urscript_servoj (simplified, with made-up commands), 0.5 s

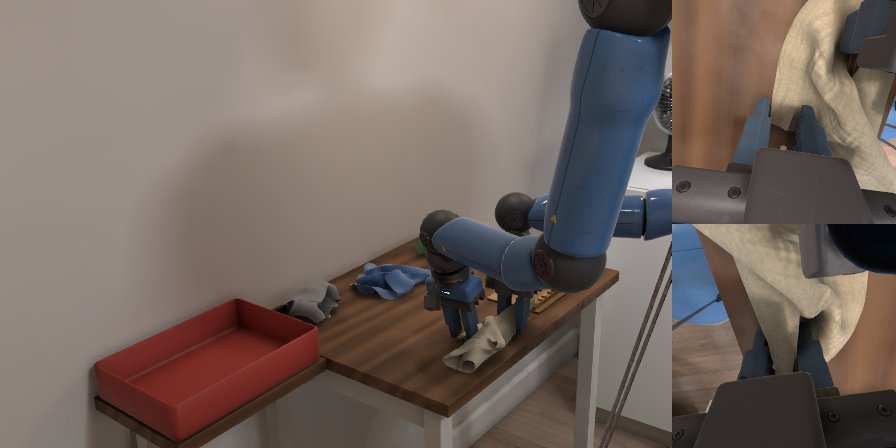R joints -28 -1 90 0 -89 -66, 389 -52 16, 0 0 -100, 100 8 0, 25. L joints -19 6 81 15 -84 -70, 444 29 16, -3 -26 -97, -100 -4 4, 26. Torso joints 738. Base. Camera -336 1121 702, 67 -66 -33, -71 -70 -5
right: servoj([-0.4886, -0.0147, 1.5764, -0.0032, -1.5609, -1.1589])
right: rq_move(188)
left: servoj([-0.3348, 0.1114, 1.4051, 0.2589, -1.4609, -1.2158])
left: rq_move(184)
set_torso([0.738])
set_base([0.000, 0.000, 0.0000])

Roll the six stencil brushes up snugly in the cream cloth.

right: servoj([-0.4881, -0.0133, 1.5745, -0.0030, -1.5609, -1.1595])
right: rq_move(191)
left: servoj([-0.3345, 0.0997, 1.4122, 0.2669, -1.4616, -1.2156])
left: rq_move(208)
